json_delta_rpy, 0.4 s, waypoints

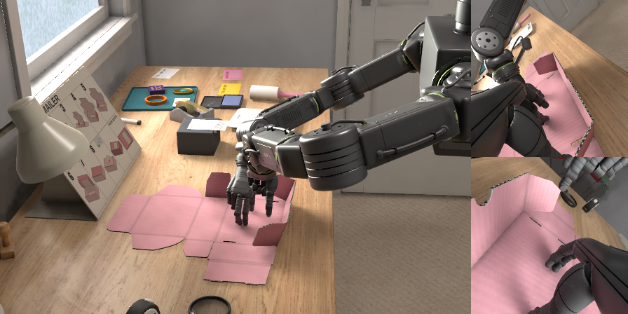R 514 -21 764, 0 1 -100, 16 99 1, 59, tips 10 1 104, 19 71 105, 5 73 104, -8 34 55, -18 33 49. L 449 87 859, -1 7 -100, -15 99 7, 48, tips 12 1 103, 12 -82 105, 5 -36 63, -8 -33 56, -18 -33 50. Base. Camera 285 1382 1590, 16 -89 -43, -99 -17 -2

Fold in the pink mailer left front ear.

{"right": {"position": {"x": -2.8, "y": -0.8, "z": -13.6}, "rotation": {"roll": -0.7, "pitch": 0.6, "yaw": 0.2}, "grip": 0.74, "thumb": {"thumb_x": 2.6, "thumb_y": 3.2, "thumb_z": 0.5}, "index": {"index_x": 1.2, "index_y": 4.5, "index_z": 1.0}, "middle": {"middle_x": 0.9, "middle_y": 1.4, "middle_z": 0.4}, "ring": {"ring_x": 0.0, "ring_y": 0.0, "ring_z": 0.1}, "little": {"little_x": 0.3, "little_y": -0.2, "little_z": -0.8}}, "left": {"position": {"x": 1.1, "y": 0.2, "z": -0.8}, "rotation": {"roll": 0.0, "pitch": 0.1, "yaw": 0.0}, "grip": 0.46, "thumb": {"thumb_x": 0.0, "thumb_y": -7.8, "thumb_z": -9.6}, "index": {"index_x": 0.2, "index_y": 8.4, "index_z": -8.9}, "middle": {"middle_x": 0.0, "middle_y": 0.0, "middle_z": -0.1}, "ring": {"ring_x": 0.0, "ring_y": 0.0, "ring_z": -0.1}, "little": {"little_x": 0.2, "little_y": 0.1, "little_z": 0.0}}, "base": {"forward": -0.1, "left": 0.1, "turn_left": 0.0}}
